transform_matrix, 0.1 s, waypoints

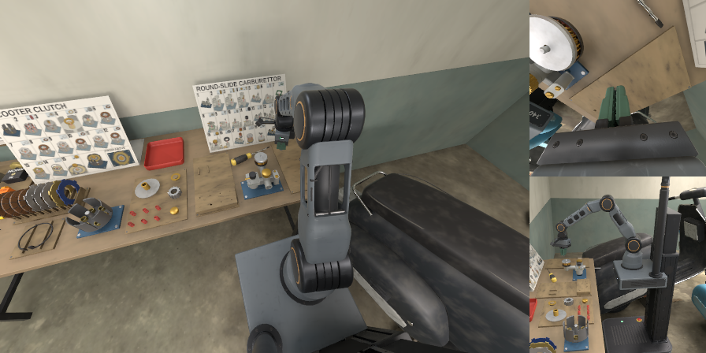R 529 -87 107, 1 0 -100, 89 -45 1, 2. Base. Head -17 54. Camera 10 145 650, 57 -17 -80, -29 -96 0
matrix: 0.451 0.893 0.012 0.529 0.893 -0.451 0.000 -0.087 0.005 0.010 -1.000 0.107; gripper: 0.002
base: 0.000 0.000 0.000
head: -0.295 0.935

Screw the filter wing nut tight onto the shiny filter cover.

matrix: 0.700 0.714 0.004 0.515 0.714 -0.700 0.008 -0.018 0.009 -0.003 -1.000 0.145; gripper: 0.000
head: -0.288 0.934
